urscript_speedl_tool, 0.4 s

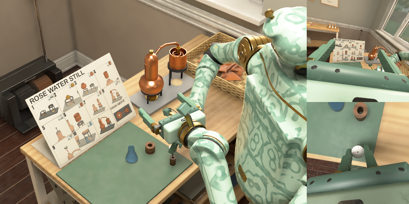R 78 1223 1181, -29 95 11, 37 0 93, 30. L 25 775 902, -51 7 85, 86 -2 52, 110. Base. Camera 1319, 0 65 76, 100 0 0

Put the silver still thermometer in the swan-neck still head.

speedl(in_tool([0.157, 0.116, -0.076, -0.01, -0.02, 0.03]), a=5) # right
rq_move(207) # right
speedl(in_tool([0.000, 0.000, 0.000, 0.00, 0.00, 0.00]), a=5) # left
rq_move(0) # left
set_base([0.000, 0.000, 0.000])
